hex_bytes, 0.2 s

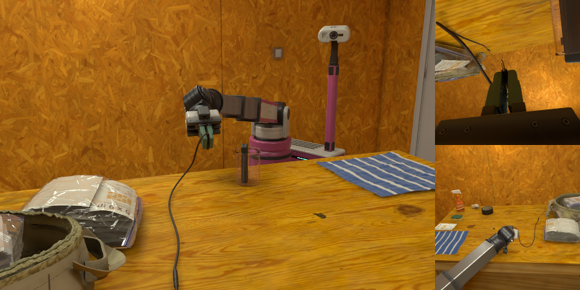R -33 261 1041, 18 49 -85, 98 -1 20, 6. Camera 385, -1 25 97, 100 2 0

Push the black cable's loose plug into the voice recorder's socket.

7578937D57D36337E5FFF
